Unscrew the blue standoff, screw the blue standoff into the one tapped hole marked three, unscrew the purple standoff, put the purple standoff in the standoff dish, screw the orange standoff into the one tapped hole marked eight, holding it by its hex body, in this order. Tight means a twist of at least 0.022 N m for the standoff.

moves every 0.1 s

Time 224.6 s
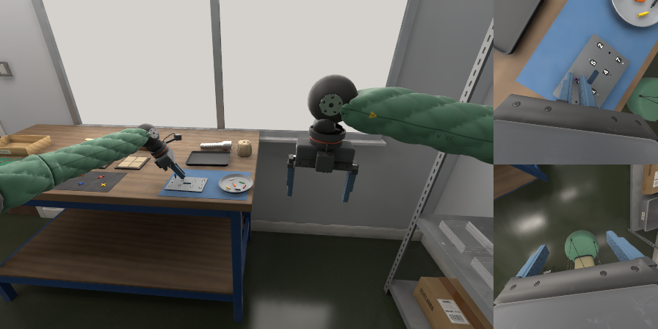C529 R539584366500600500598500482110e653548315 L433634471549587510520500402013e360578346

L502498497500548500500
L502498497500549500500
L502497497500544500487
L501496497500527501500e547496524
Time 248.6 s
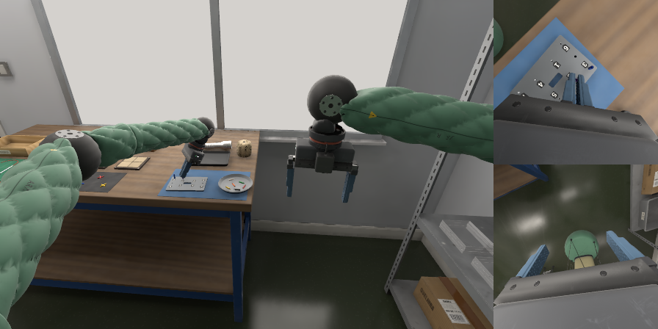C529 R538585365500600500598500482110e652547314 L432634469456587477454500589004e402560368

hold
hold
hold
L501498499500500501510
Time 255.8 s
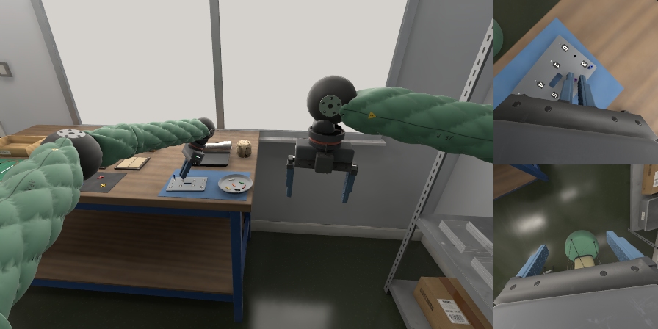C529 R538585365500600500598500482110e652547315 L432634470456586477454500589010e402560369

hold
L500498498500501500500
L500498499500517500500
L500498499500539500500e484493495
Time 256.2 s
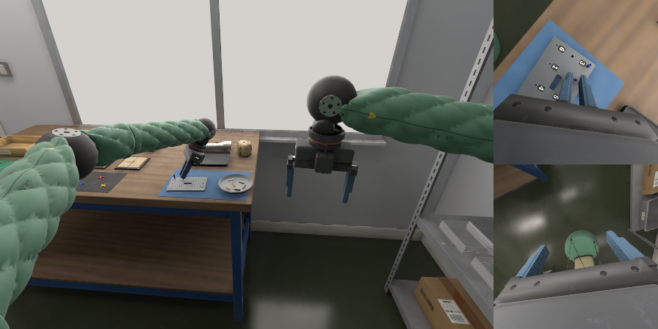C529 R538585365500600500598500482110e652547314 L432634470452586484470500595013e400559368

L499497499500552500500
L499497499500557500500e465490487
L500498500500556499500
L501499500500556499500e462496482
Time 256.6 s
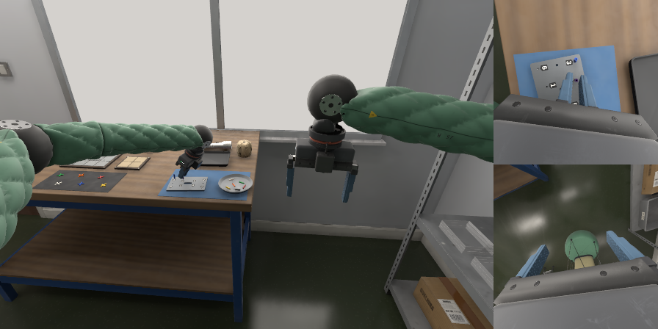C529 R539584365500600500598500482110e652547315 L432633470457587525550500586013e382552361

L501499501500557499500
L502499500500556500500e464501479
L501499499500552500500
L502498499500547499500e477501485
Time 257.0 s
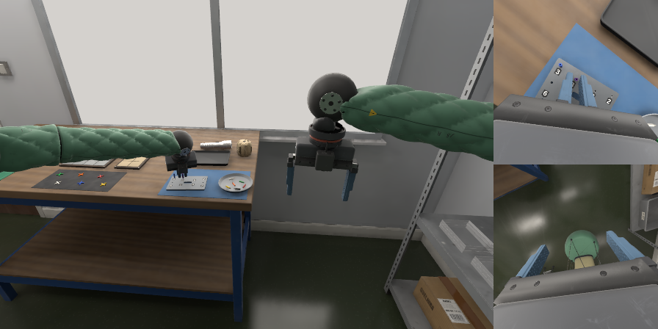C529 R539584366500600500598500482110e653547315 L433633471487586548597501525013e364550350

L502497500500543499500
L501497500500540499500
L500500499499537500500e491512493
L501498500500535499500
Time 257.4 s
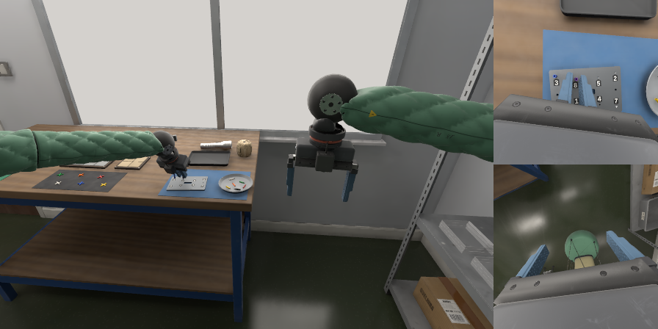C529 R539584366500600500598500482110e653547315 L433633471512587548597501474013e355552344

L502498499500534499500
L501498499500533500500e503516503
L502498498500533500500e506523507
Re498504503 L502497498500534500500e509538508
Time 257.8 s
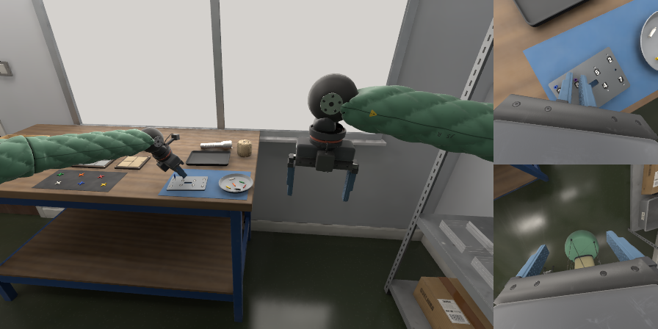C529 R539584366500600500598500482110e653547315 L434633471536587534568500427013e353558342

L501499498500537500500e514548509
L501499498500538500500e523548515
L501499497500541500500
L502499497500545500500
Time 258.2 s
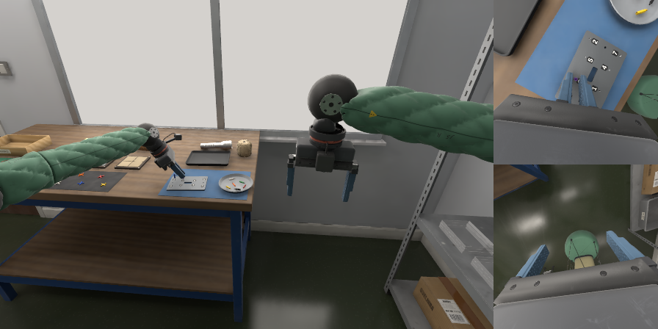C529 R539584366500600500598500482110e653547315 L433633470549587508517500401013e359574346

L502497498500548500500
L502498497500549500500
L501497497500548500487
L501497497500532500500
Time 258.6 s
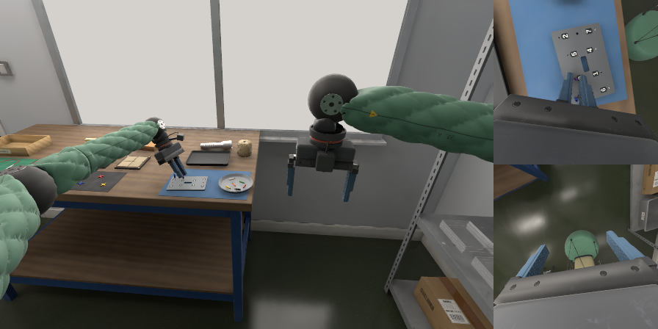C529 R539584365500600500598500482110e653547314 L434633470545586475450500413009e378577358

hold
L498497498
L500497499501498501500e515499508
L502497500501481501500e493497498
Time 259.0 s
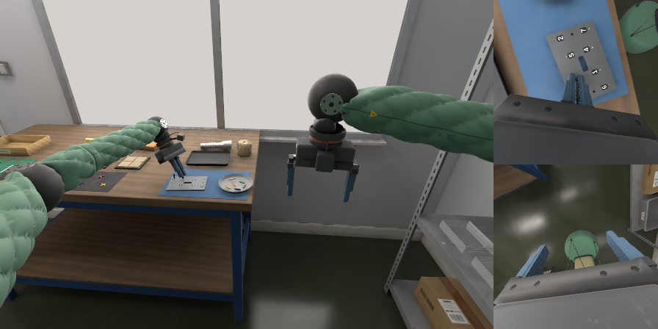C529 R539584365500600500598500481110e653547314 L434633470544586475450500414004e381576360

L501498500500461501500
L498498499500451500500e459502477
R500498498 L499497499500449500500e462490477
L501497500500452500500e472476483
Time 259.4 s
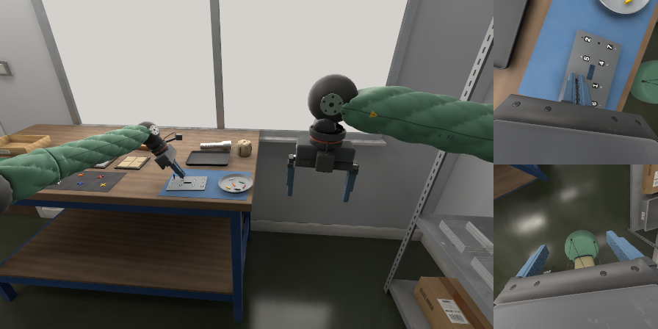C529 R539584365500600500598500482110e653547315 L434633470549587509517500401004e362573348

R502499499 L501498500500457500500e483475490
L500498500500461500500
R501499499 L499498499500462500500
R499499499 L499498499500464500500e499486500
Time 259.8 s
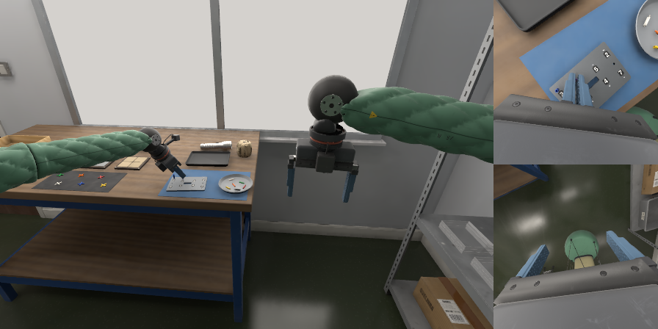C529 R539585366500600500598500482110e653547315 L433634471539587532563500422004e353564342

R500499499 L500498499500465500500
L500498499500466500500
L501498499500466500500e513485510
L501498499500466500500
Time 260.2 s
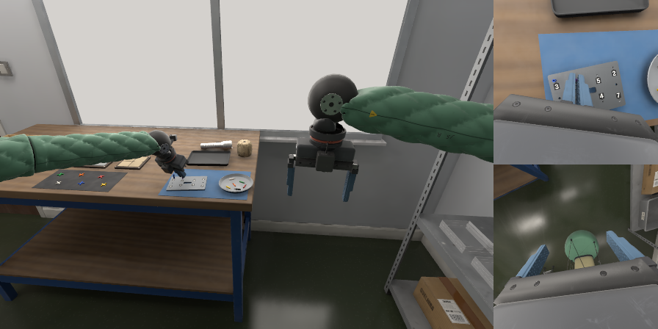C529 R539584366500600500598500482110e653547315 L433633471516586548595500469004e353556342

L501498498499465500500e522488517
L501498498499462500500
L500498498500458500500
L500498498500455501500e537499526
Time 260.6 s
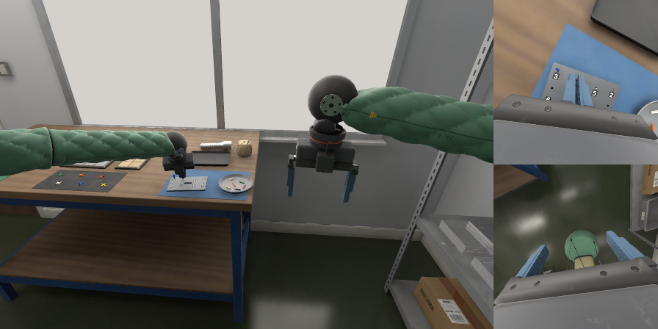C529 R539585366500600500598500482110e653547315 L432633471487587549597500525004e360551348

L500498498500449500500
L501498498500445500500e553505533
L500497498500443501500
L501497497500444501500e558513530
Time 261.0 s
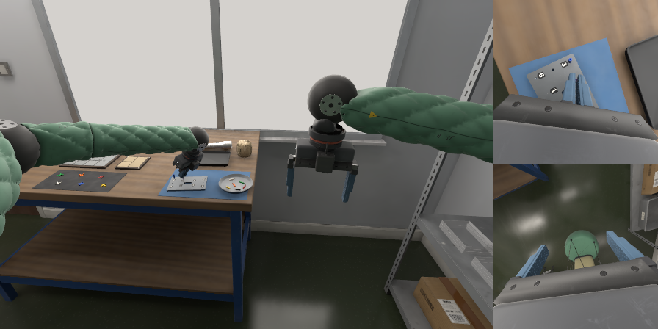C529 R539585366500600500598500482110e652547315 L432633471457587525549500587004e377551359

L501497497500443500500e560515528
R500498498 L502497497500443500500
L502497496500443500500
L502498496500450500500e553524518
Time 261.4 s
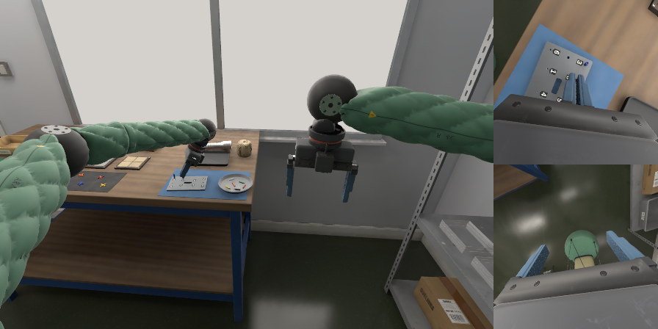C529 R538584365500600500598500482110e652547315 L432633470452587489478500598004e396557367

L501498497500471501500
L501497498500491501500
hold
hold
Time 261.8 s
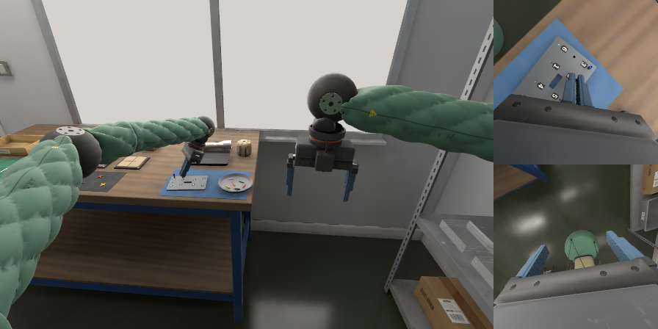C529 R538584365500600500598500482110e652547315 L432633470456586476454500589004e402559369

hold
hold
L501498499500500500510
L501497498500500500509
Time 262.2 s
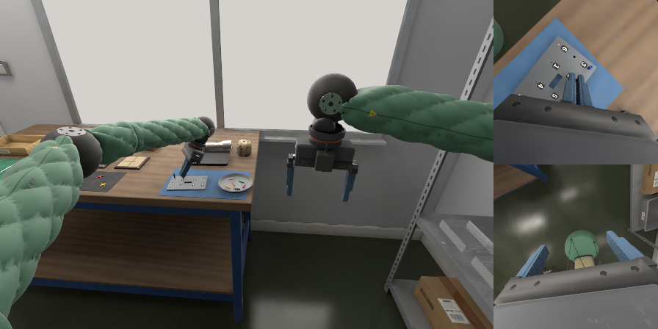C529 R538584365500600500598500482110e652547315 L432633470456586476454500589004e403559369

hold
hold
L500499499500507500500
L500499500500528500500
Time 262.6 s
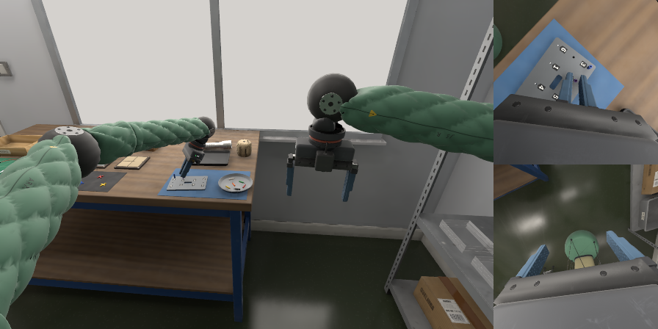C529 R538584365500600500598500482110e652547315 L432633470454586480461501592013e402559369

L500498500500547500500e476490491
L499497499500556500500
L500497499500557499500e463490485
L500499500500557499500
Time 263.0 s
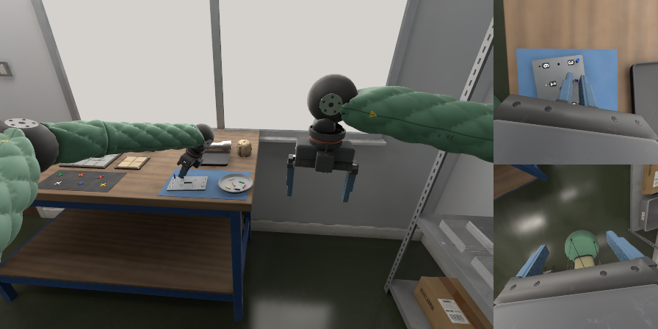C529 R539584365500600500598500482110e652547315 L432633470454587520541500591013e384552362

L501499501500556499500e462498481
L501500500500556500500
L501498500500554500500e465504479
L501498499500549499500e473502483
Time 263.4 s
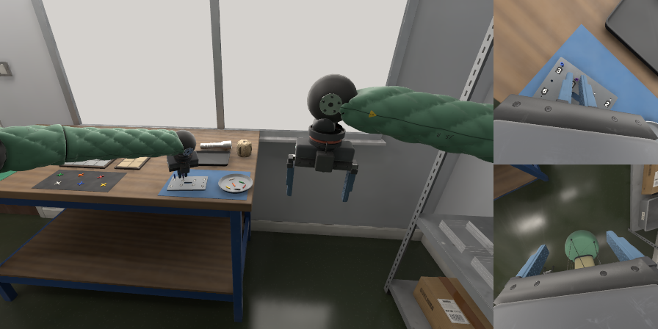C529 R539584366500600500598500482110e652547315 L433633471478587545591501542013e366550351

L501498499500546499500e479502486
L502498499500542499500
L501498500500537499500e490510493
L501498500500535499500
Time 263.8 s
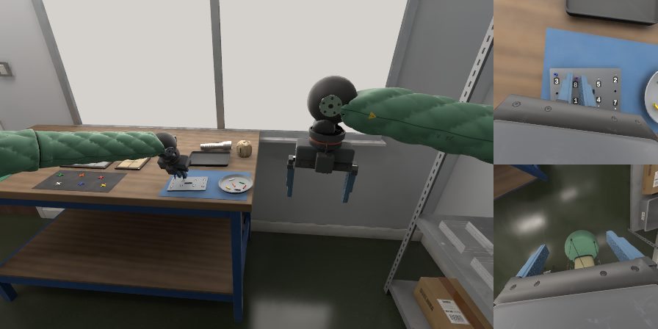C529 R539585366500600500598500482110e653547315 L433634471512587548597500475013e356551344

L501497499500534499500
L501498498500534500500
L502498499500534500500
Re497503503 L502498498500534500500e508536507
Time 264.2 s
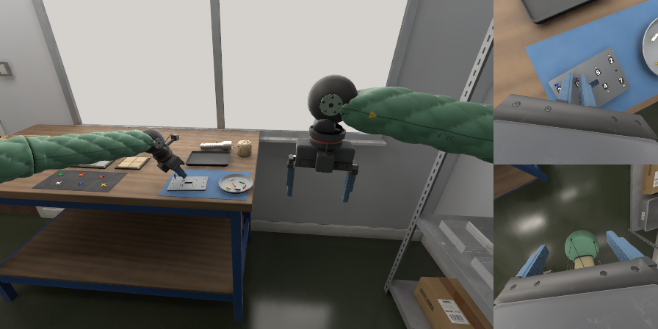C529 R539584366500600500598500482110e653547315 L433633471532587538577500436013e353557342

L502498498500536500500e513546510
L500500498500538500500e519550512
L501499498500540499500e529549518
L502499497500543500500
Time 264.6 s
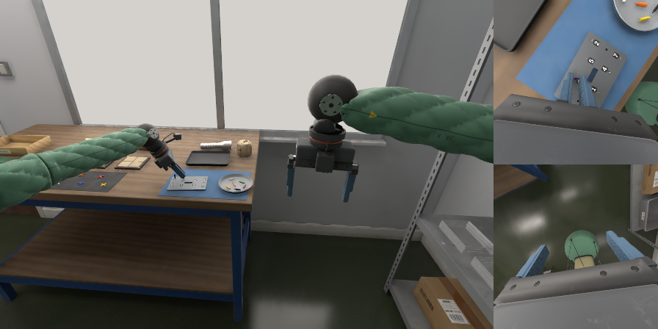C529 R539584366500600500598500482110e653547315 L433633471549586512525500403013e357575345

L501498497500546500500
L502497497500548500500
L502498497500550500500
L502497498501542500487
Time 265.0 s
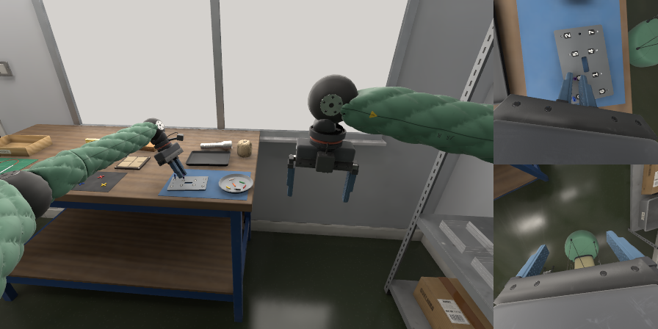C529 R539584365500600500598500482110e653547315 L434634470548586482464500407013e376579356

L501497498500523501500
hold
L499497497
L501497498
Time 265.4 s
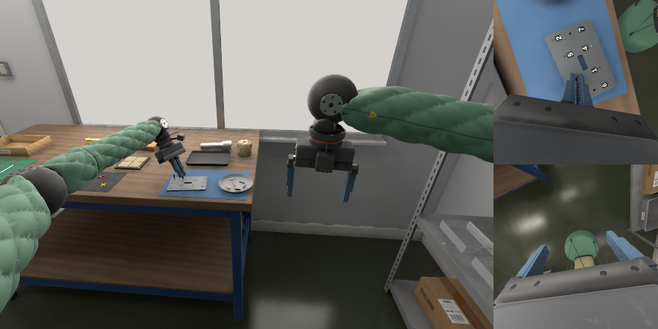C529 R539584365500600500598500481110e653547315 L433633469543586472446500416004e382578360

R501499499 L501497499
R501499499 L502498499501490501500e502498502
L501498500501470501500
L499497500501456500500e461494479
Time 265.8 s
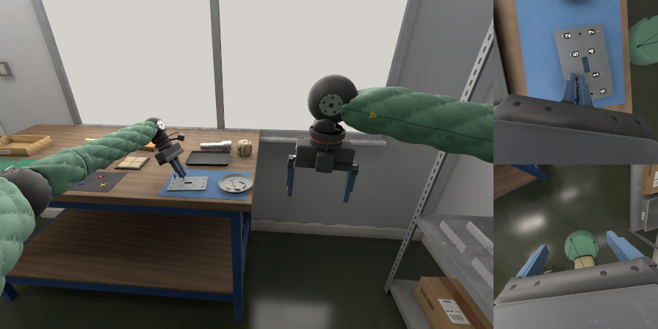C529 R539585365500600500598500482110e652547314 L434633470547587486471500404004e375577356

L499497499500451499500e460481478
L499498499500451500500e466479479
L500498500500455500500e477483485
R502499500 L501497500500460500500e487477492
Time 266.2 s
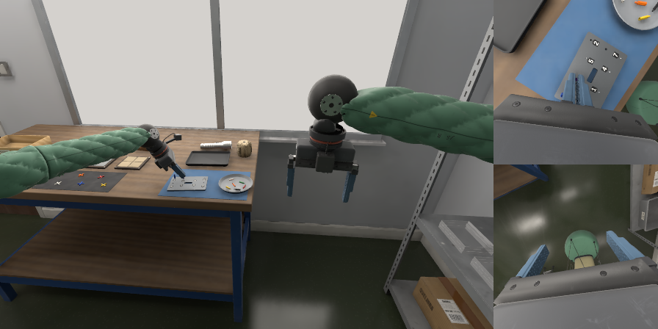C529 R539584366500600500598500482110e653548315 L434634471546587520538500408004e357569346

L500498500500462500500e494472497
L499498499500464500500
L499498499500466500500
L499498499500467500500e506486504
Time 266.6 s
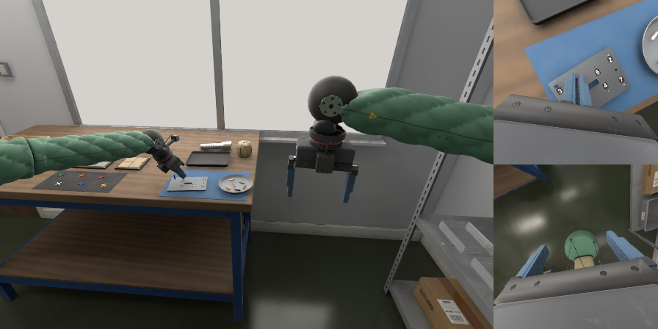C529 R539585366500600500598500482110e653548315 L433634471530586540580501439004e353558342

R500499499 L499498499500467500500
L500498499500466500500
L500498498500466500500e518491514
L501498498499464500500
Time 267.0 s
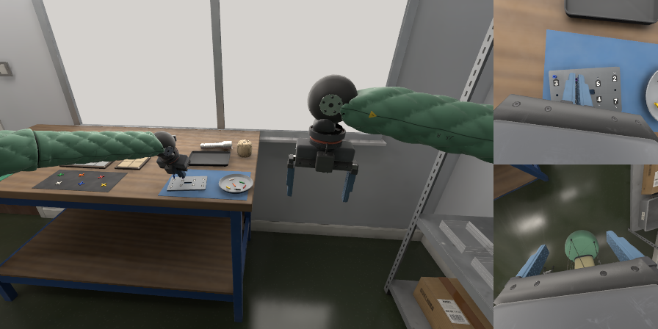C529 R539584366500600500598500482110e653547315 L433633471507586550599501485004e355551344

L501498498499461500500
L501498498500458500500e533498524
L500498498500454500500
L500498498500448500500e548501531
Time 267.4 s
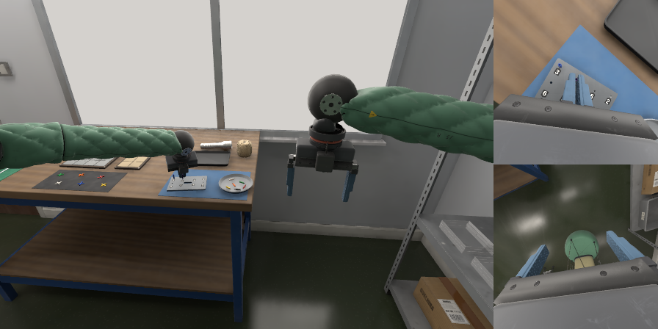C529 R539584366500600500598500482110e653547315 L432633471476587544588500548004e365548351

L501498498500444500500
L502497498500444500500e558510532
L501497497500443500500
L501497497500442500500e560519527
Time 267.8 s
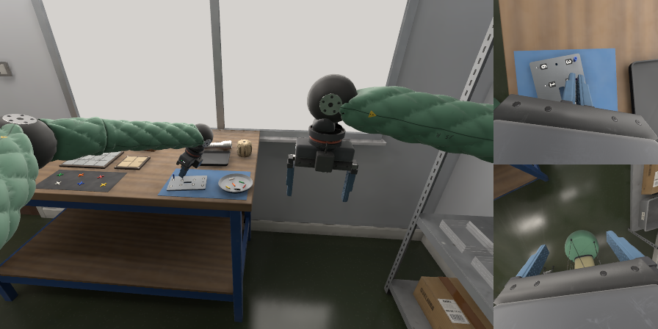C529 R539584366500600500598500482110e652547315 L432633471452587512523500597004e384550362

L501498496500442500500
L502497497500444500500e559525521
L502498496500457501500
L502497497500479501500
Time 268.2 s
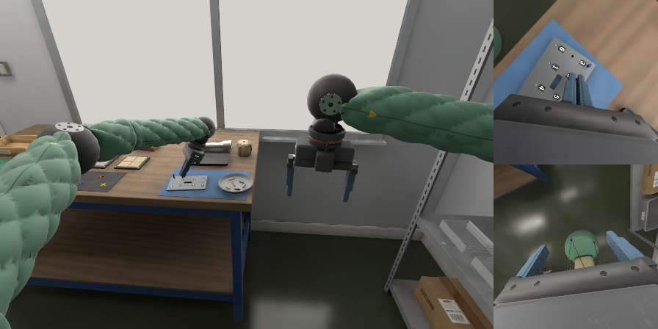C529 R538584365500600500598500482110e652547314 L432633470455586477455500589004e402556369

hold
hold
hold
L501498499
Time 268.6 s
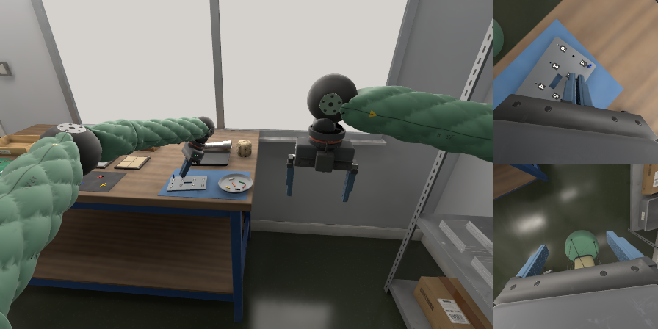C529 R538584365500600500598500482110e652547315 L432633470456586476454500589004e403557369

hold
L501498499500500500510
L501497498501500500509
L500497498
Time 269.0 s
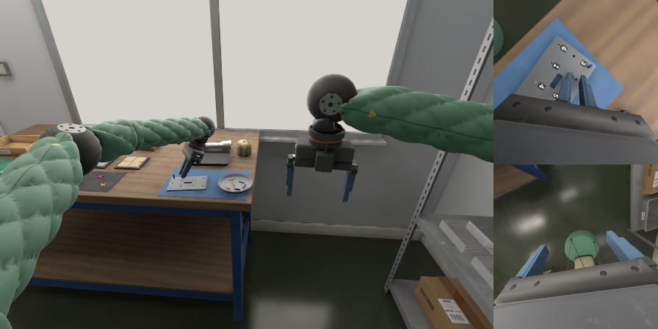C529 R538584365500600500598500482110e652547315 L432633470456587477454500589014e403557369

hold
L500498499500513500500
L500499500500535500500
L500498500500551500500e475489492
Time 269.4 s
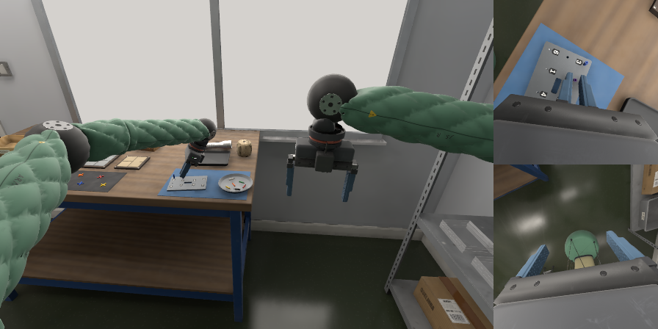C529 R538584365500600500598500482110e652547314 L432633470450587493486500599013e397555367

L500498499500555500500
L500497499500556500500e465489485
L500499500499556500500
L501498501499556500500e462498480
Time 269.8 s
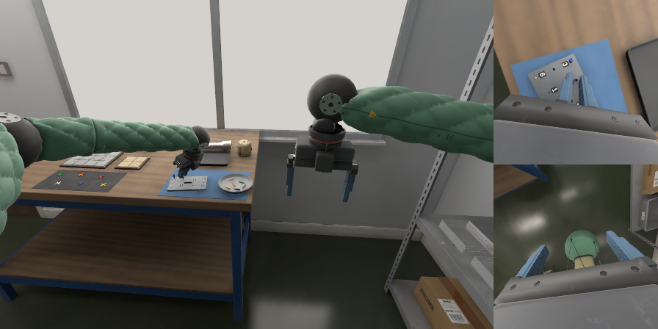C529 R539584365500600500598500482110e652547315 L432633471461586531563501577013e379548359

L502499500500557499500
L502498499500554499500e464507479
L501499499500549499500e474502483
L502498499500544499500
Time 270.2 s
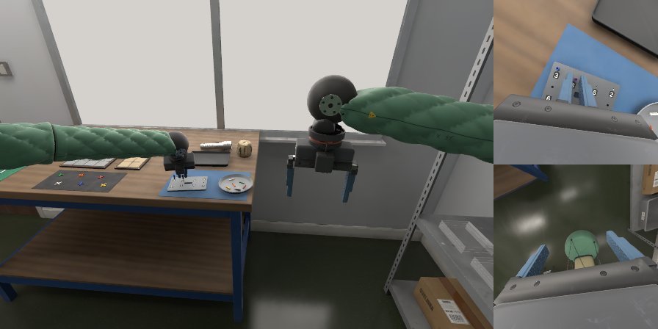C529 R539584366500600500598500482110e653547315 L433633471490587549598500520013e362548349

L502498499500540500500e486507490
L501498500500536499500
L501498500500534499500
L500499498500534499500
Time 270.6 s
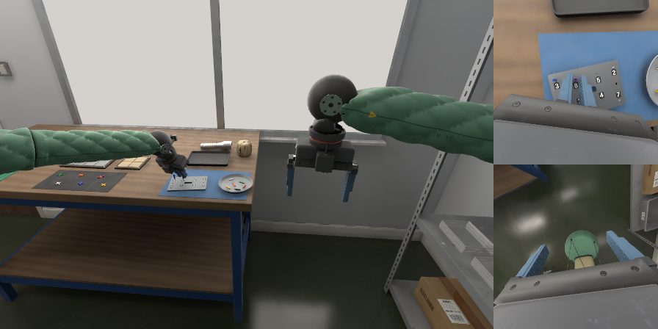C529 R539584366500600500598500482110e653547315 L433633471520587546591500459013e355551343

L501498498500533500500
L502498499500534500500e505529506
Re497503503 L502498499500534500500e508540507
L501499498500536500500e514548511
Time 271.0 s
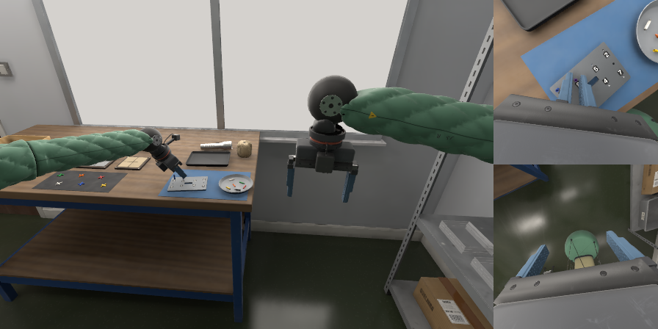C529 R539585366500600500598500482110e653548315 L434633471537587533566500425013e353561343

L501499497500539500500e521550514
L501498497500541500500e531545520
R501499498 L501499497500543500500
L502498498500546500500
